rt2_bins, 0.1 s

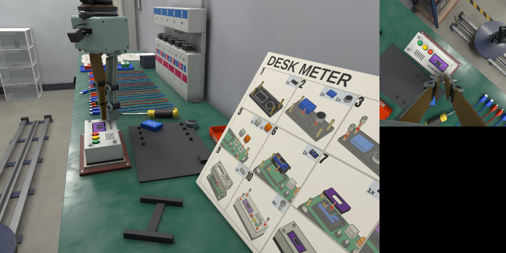R 659 317 79, 0 0 -100, -99 12 0, 15. Base. Camera 1214 -178 346, -48 79 -40, 85 52 1

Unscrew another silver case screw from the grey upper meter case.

0 128 128 128 128 128 97 233 128 128 128
